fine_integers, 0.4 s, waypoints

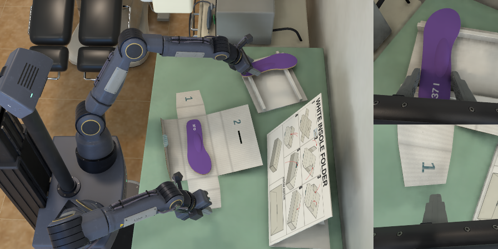R 499 -165 41, 49 17 -86, 81 28 52, 0. L 676 437 41, 59 24 -77, 37 -93 0, 56. Base. Camera 530 -840 1602, -6 54 -84, 100 3 -5
49866,-16516,4108,15943,22524,6261,0,67590,43672,4091,-27882,-5304,-10079,5634,0,0,0

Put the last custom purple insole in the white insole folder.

49887,-16519,4120,15943,22524,6264,12,67009,43357,5657,-27969,-5064,-10146,5224,0,0,3
